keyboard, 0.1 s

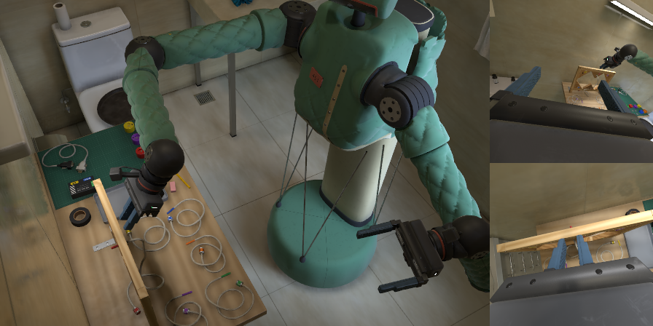R -285 1017 668, -51 82 -26, -46 0 89, 22. L 260 888 490, -97 7 -22, -22 -6 97, 110. Camera 1343, 0 77 64, 100 0 0

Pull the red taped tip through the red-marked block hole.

R> a10 r1 s6 i2 l4
